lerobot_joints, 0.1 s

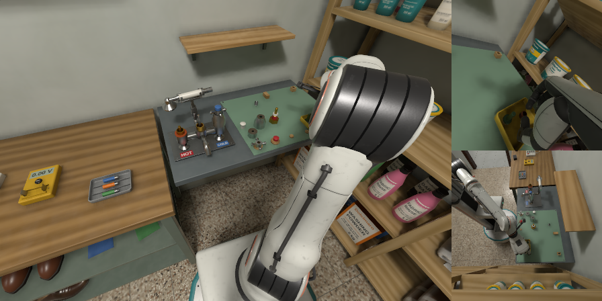R joints 45 12 104 -26 27 20, 522 -468 884, 5 -7 -100, 55 -83 9, 9, tips 24 45 155, 25 88 157, 9 62 97, -14 57 86, -31 58 77. Torso joints 352. Base. Head -17 49. Camera 16 132 1416, 63 -19 -75, -30 -96 0
{"j1.pos": 44.6, "j2.pos": 12.4, "j3.pos": 103.9, "j4.pos": -26.5, "j5.pos": 26.9, "j6.pos": 20.2, "grip.pos": 6, "thumb_x.pos": 24.4, "thumb_y.pos": 44.8, "thumb_z.pos": 154.6, "index_x.pos": 25.2, "index_y.pos": 87.5, "index_z.pos": 156.8, "middle_x.pos": 9.1, "middle_y.pos": 62.3, "middle_z.pos": 97.1, "ring_x.pos": -14.2, "ring_y.pos": 57.1, "ring_z.pos": 85.9, "little_x.pos": -30.9, "little_y.pos": 57.5, "little_z.pos": 76.5, "t1.pos": 351.7, "forward.pos": 0.0, "left.pos": 0.0, "turn_left.pos": 0.0, "pan.pos": -17.2, "tilt.pos": 48.6}

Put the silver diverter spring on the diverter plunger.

{"j1.pos": 44.5, "j2.pos": 12.3, "j3.pos": 103.9, "j4.pos": -26.5, "j5.pos": 27.0, "j6.pos": 20.2, "grip.pos": 7, "thumb_x.pos": 24.5, "thumb_y.pos": 44.6, "thumb_z.pos": 154.7, "index_x.pos": 25.0, "index_y.pos": 88.4, "index_z.pos": 156.8, "middle_x.pos": 9.1, "middle_y.pos": 62.3, "middle_z.pos": 104.1, "ring_x.pos": -14.2, "ring_y.pos": 55.1, "ring_z.pos": 89.9, "little_x.pos": -29.9, "little_y.pos": 55.5, "little_z.pos": 81.5, "t1.pos": 351.8, "forward.pos": 0.0, "left.pos": 0.0, "turn_left.pos": 0.0, "pan.pos": -17.2, "tilt.pos": 48.6}
